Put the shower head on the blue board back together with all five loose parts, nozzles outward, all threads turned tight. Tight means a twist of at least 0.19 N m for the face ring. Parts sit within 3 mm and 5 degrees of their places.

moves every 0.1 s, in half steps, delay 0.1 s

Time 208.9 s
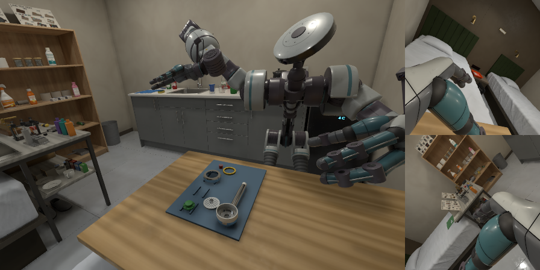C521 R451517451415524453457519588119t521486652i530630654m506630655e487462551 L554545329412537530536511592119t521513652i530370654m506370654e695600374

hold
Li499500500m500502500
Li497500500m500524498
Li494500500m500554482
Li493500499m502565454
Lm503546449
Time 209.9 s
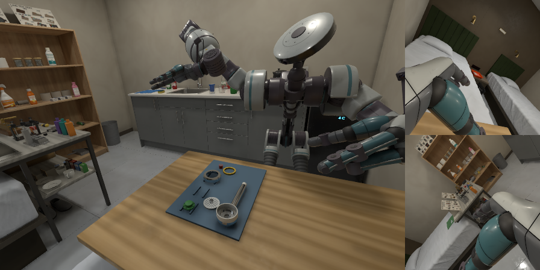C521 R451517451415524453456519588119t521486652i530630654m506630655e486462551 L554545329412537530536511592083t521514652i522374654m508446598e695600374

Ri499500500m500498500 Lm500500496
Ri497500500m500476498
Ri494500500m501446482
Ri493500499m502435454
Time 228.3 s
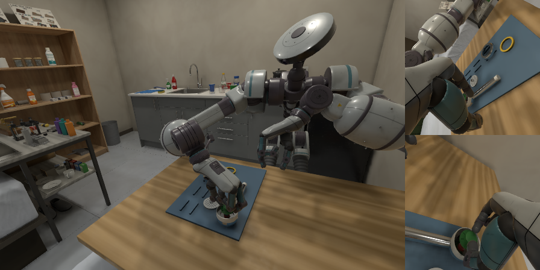C521 R512608363503600497572496431008t524536633i526576635m509555581e459590482 L556588393484588456596503472025t521473653i522411655m508446593e685579362

R497514501501500498500
R497524501
R496524499
R498514499
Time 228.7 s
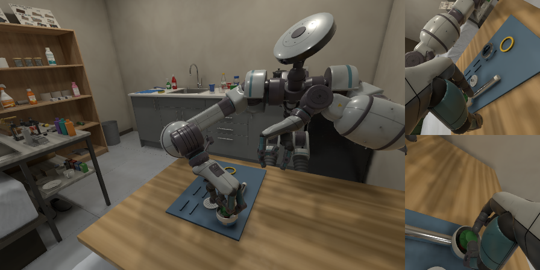C521 R512611363503600498572496431008t524536633i526576635m509555581e459591483 L556588393484588456596503472025t521473653i522411655m508446593e685579363

R500506500
hold
R500500500
hold
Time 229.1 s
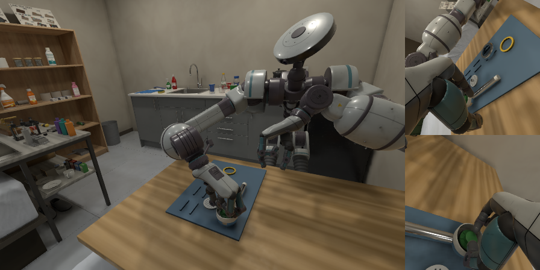C521 R512612363503600498572496431008t524536633i526576635m509555581e459591483 L556588393484588456596503472025t521473653i522411655m508446593e685579363

hold
Rt500501499i500498499
Rt501500500i500499500
Rt500499500i500501500
hold
Rt500498500i500502500
Rt500498500i500503500m500500501
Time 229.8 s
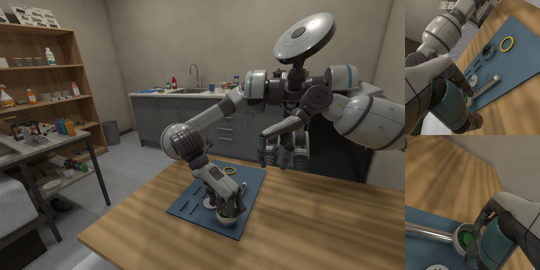C521 R512612363503600498572496431010t524535633i526577635m509555581e459591483 L556588393484588456596503472025t521473653i522411655m508446593e685579362

Rt500496500i500503500
hold
hold
hold
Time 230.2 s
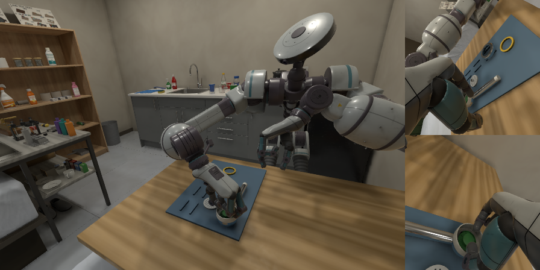C521 R512612363503600498572496431015t524532633i526580635m509555582e459591483 L556588393484588456596503472025t521473653i522411655m508446593e685579362

hold
hold
hold
Rt499499501
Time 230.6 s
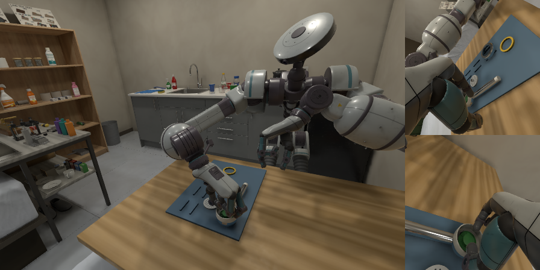C521 R512612363503600498572496431015t525532633i526580635m509555582e459591483 L556588393484588456596503472025t521473653i522411655m508446593e685579362

hold
hold
Rm500500503
R499494502t500503500i500496500m499500511
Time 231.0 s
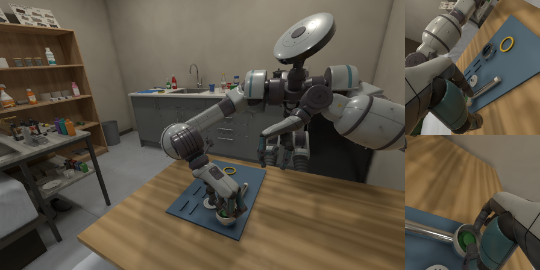C521 R512612363503600498572496431015t524531633i526580635m509555582e459591483 L556588393484588456596503472025t521473653i522411655m508446593e685579362

R500488507t500505500
R506486528498498499500t500505500m500500506
R515492553500494500500t500504500
R523496585500490500500t500503500
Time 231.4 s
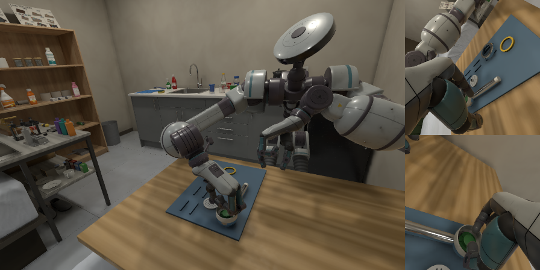C521 R512610365503600497572496431009t524535633i526576635m508554593e459591484 L556588392484588456596504472025t521473653i522411655m508446593e685579363

R527498604500488500500t500503500e476480584
R530500615500488500500t500500499i500499499e474472595
R530500618501486498500t500502499i500497499m500500497e477468597
R532502619503486499500t500499500i500501500m499500500e480466597
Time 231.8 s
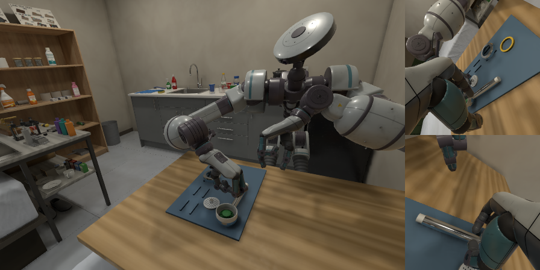C521 R518610387503600497578496437006t524538633i527576635m509554593e453586505 L556588393484588456596504472025t521473653i522411655m508446593e685579363

R530500618503486499500t500502500i500499500m499500500e481456598
R532500619503486499500i500502501m500500502
R530500618501486498500
R529500612501488498500
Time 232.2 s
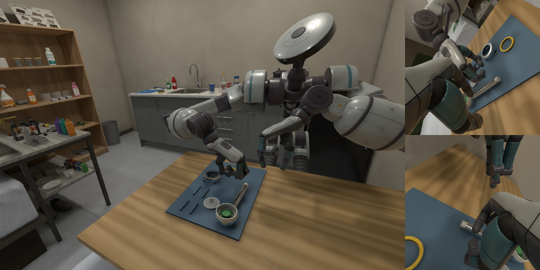C521 R524610411502600497584496445004t524540633i527576635m508554593e450575525 L556588392484588456596504472025t521473653i522411655m508446593e685579363

R527502601503488499500
R519500573503492499500
R511500541501494498500
R503500517
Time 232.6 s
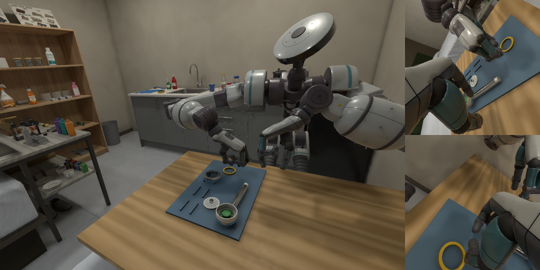C521 R529610428502600498587497451004t524540633i527576636m508554593e449564537 L556588393484588456596504472025t521473653i522411655m508446593e685579363

hold
hold
hold
R497520501
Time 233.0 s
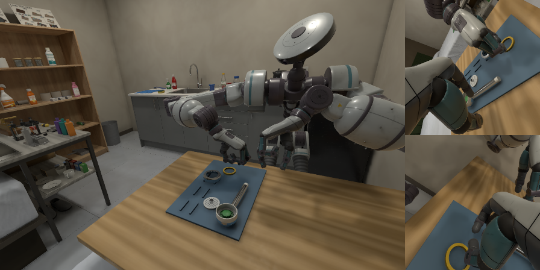C521 R529610430503600498587496452004t524540633i527576636m508554593e449562539 L556588393484588456596503472025t521473653i522411655m508446593e685579362

R494542501
R496550502
R499542502
R500528500
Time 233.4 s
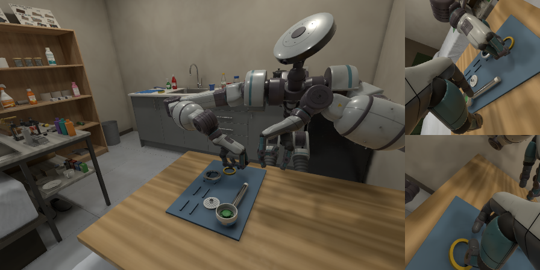C521 R529616431503600498587496452004t524540633i527576636m508554593e450563540 L556588393484588456596503472025t521473653i522411655m508446593e685579362

R500518500
hold
hold
hold
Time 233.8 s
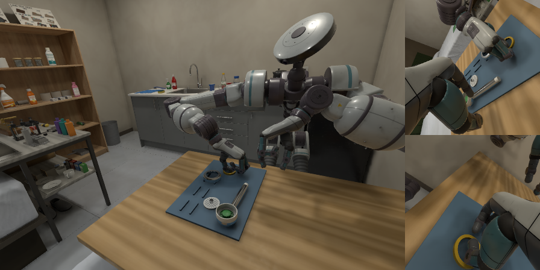C521 R529621431503600498587496452004t524540633i527576636m508554593e450564541 L556588393484588456596503472025t521473653i522411655m508446593e685579362

Rt500503500i500496500
Rt500505500i500495500
Ri500495500
Rt500503501i501495500
Rt500503501i501495500
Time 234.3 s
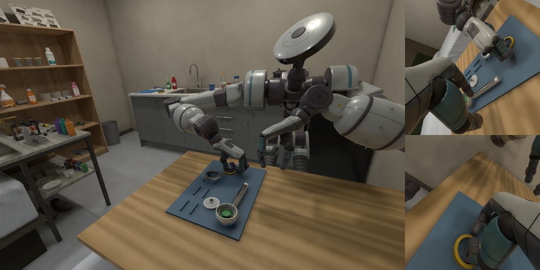C521 R529621431503600498587496452000t524545633i527571636m508554593e450564541 L556588393484588456596503472025t521473653i522411655m508446593e685579362

Rt500503500i501495500
Rt500504500i500496500
Rt500501499i500499499
Rt500503498i500497498m500500497
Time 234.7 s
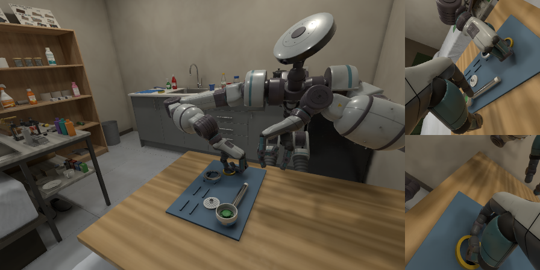C521 R529621431503600498587496452000t524547634i528567636m508554593e450564541 L556588393484588456596503472025t521473653i522411655m508446593e685579362

Rm500499496
R500496500t501502498i501498498m500500496
R500490500m500500496
R499474497
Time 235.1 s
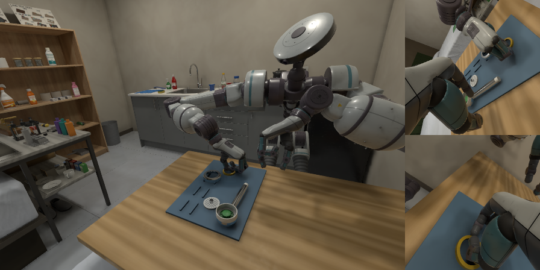C521 R529620431503600498587496452000t524546633i528567636m509554589e450563541 L556588393484588456596503472025t521473653i522411655m508446593e685579362

R498454492500502500500t500502499i500498499m500500497
R493444471500506500500e498512475
R486450441500512500500e498540448
R481466409500518500500e499566421
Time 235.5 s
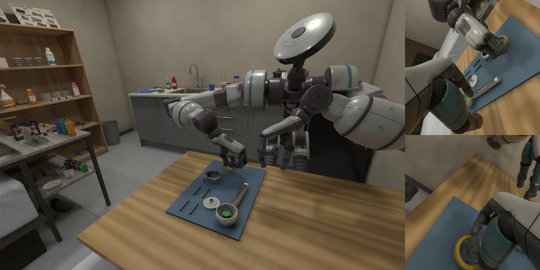C521 R528611427503600498586496449000t524546633i528567635m509554585e449566536 L556588393484588456596503472025t521473653i522411655m508446593e685579363

R479486390501524498500e505576405
R477498382500526500500e510572401
R478500380500526500500t500503499i500497499m500501499e514562399
R478500380499524502500m500501498
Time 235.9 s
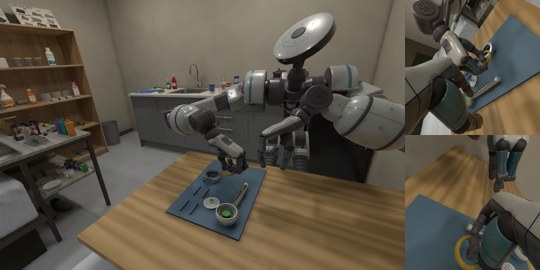C521 R523608405503600498577496436000t524546633i528567635m509554585e451581516 L555588392484588456596503472025t521473653i522411655m508446593e685579362

R478502380499524502500t501504498i501497498m500501497
R476502379499526502500i501496498m500500497
R476502379497526501500m500500497
R476500384497524501500m500500497
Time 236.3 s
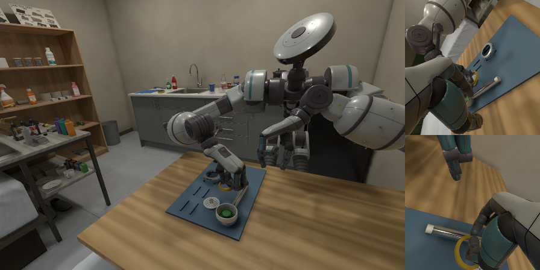C521 R519608381503600498565497424000t524546633i528567635m509555582e455589495 L556588392484588456596503472025t521473653i522411655m508446593e685579362

R479502390499524502500m500501498
R482500411498520503500
R488502442496514502500e511500462
R493502471
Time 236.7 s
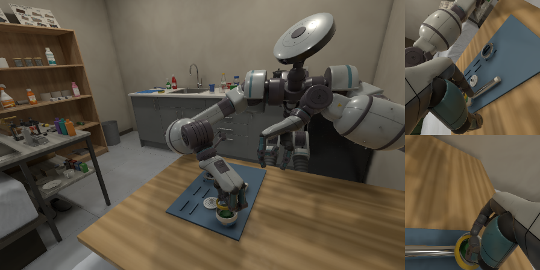C521 R515608360503600498553497415000t524546633i528567636m509556579e460591481 L556588392484588456596503472025t521473653i522411655m508446593e685579362

hold
Rt500503499i500497499
Rt500502499i500498499m500499502
Rm500499504
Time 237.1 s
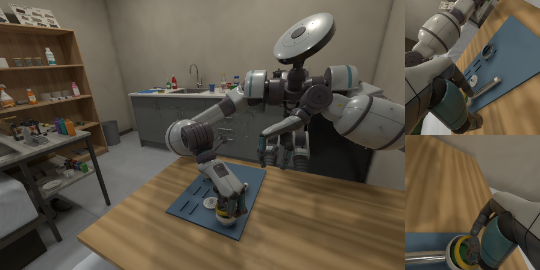C521 R514608358502600497552496415000t524546634i527567636m509556579e460591481 L556588393484588456596503472025t521473653i522411655m508446593e685579362

R500500500502500501500m500499504
R504500501505500503500m500500503
R510500499508500505500
R510510499507500504500
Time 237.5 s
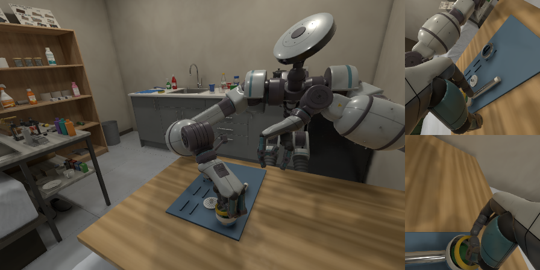C521 R514608358501600498552497414000t524546634i527567636m509555583e460591480 L556588393484588456596503472025t521473653i522411655m508446593e685579362

R506516499503500502500
R500518500502500501500
R500514500
hold
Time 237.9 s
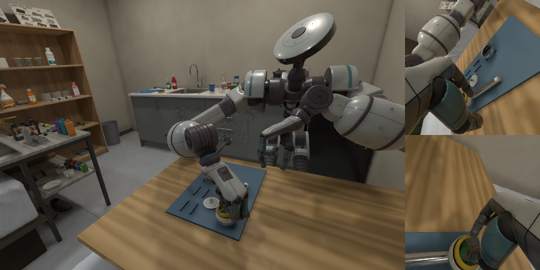C521 R516611358499600501552501414000t524546634i527567636m509555584e461591478 L556588392484588456596503472025t521473653i522411655m508446593e685579362

hold
hold
hold
Rt500501499i500499499
Rt501500500i500499500
